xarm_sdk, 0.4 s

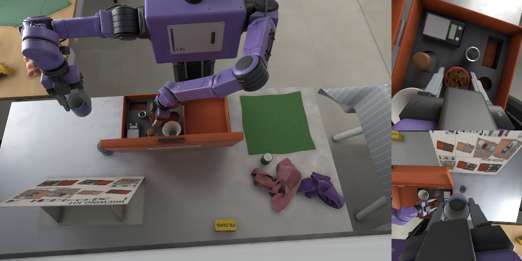R 385 -388 403, 24 5 -97, 20 -98 0, 55. L 278 -198 51, 3 -42 -91, -100 -7 0, 58. Base. Camera 817 -49 1111, -40 2 -92, 8 100 -1
right.set_servo_cartesian([385.2, -388.2, 402.7, -180.0, -14.2, 11.3])
right.set_gripper_position(499)
left.set_servo_cartesian([277.9, -198.3, 50.8, 179.9, -24.7, -86.1])
left.set_gripper_position(528)
base.move(0.0, 0.0, 0.0)

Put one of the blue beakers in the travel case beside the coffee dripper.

right.set_servo_cartesian([385.0, -388.0, 403.1, -180.1, -14.2, 11.3])
right.set_gripper_position(454)
left.set_servo_cartesian([276.6, -194.3, 61.7, 179.9, -24.7, -86.1])
base.move(0.1, 0.0, 0.0)
